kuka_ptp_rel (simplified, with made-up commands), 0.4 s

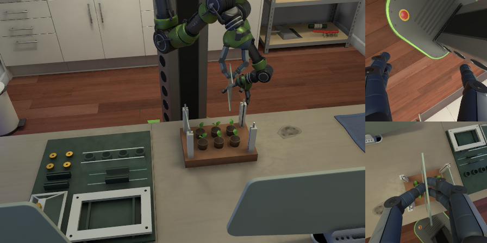R joints -11 2 133 3 -92 125, 516 -197 1070, 36 -42 -83, -60 -79 14, 0, tips 0 -7 145, 12 7 146, -12 7 146. L joints 34 -10 45 0 -95 0, 78 217 561, -28 -20 -94, -77 -53 34, 126, tips 0 75 145, 12 -74 147, -12 -74 147. Torso joints 682. Base. Camera 1245 -815 1640, -67 39 -63, 52 85 -3

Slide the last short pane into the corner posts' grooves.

R: PTP_REL {A1 -4.84, A2 0.74, A3 -7.70, A4 -0.36, A5 7.15, A6 -0.31}
L: PTP_REL {A1 0.03, A2 -0.08, A3 0.12, A4 -0.03, A5 0.00, A6 -0.03}
